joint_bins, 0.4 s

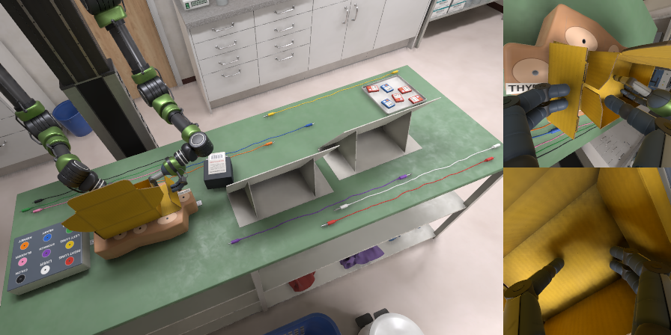R joints -18 10 89 22 -65 133, 560 -42 105, 10 -8 -99, -52 -85 2, 67, tips 0 -43 145, 12 41 147, -12 41 146. L joints 15 17 71 78 -98 83, 579 156 154, 12 -61 -78, 4 -78 62, 46, tips 0 32 129, 12 -30 131, -12 -33 132. Torso joints 787. Base. Camera 1289 302 1078, -57 17 -81, 41 91 -9

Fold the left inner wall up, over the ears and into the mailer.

128 128 128 128 128 128 128 128 129 128 128 128 128 128 128 128 132 131 114 126 126 117 117 128 132 132 128 123 132 128 123 132 128 128 128 128
